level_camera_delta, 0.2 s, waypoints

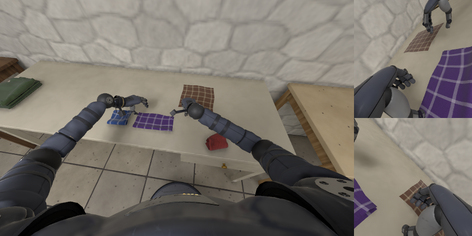R 48 581 470, -4 97 23, -15 -23 96, 51, tips 15 14 124, 21 79 126, 4 80 125, -13 80 122, -27 82 110. L -227 587 477, 14 98 14, -73 20 -65, 61, tips 14 -9 124, 21 -85 125, 4 -85 125, -13 -85 122, -28 -87 110. Base. Head -5 55. Camera 1454, 0 82 57, 100 0 0

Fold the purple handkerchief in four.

R529499504497501500503t500498500i500501500m500501500r500501500l500501500 L504498494497511502508t501504500i500495500m500495500r500495500l500495499 B500500500
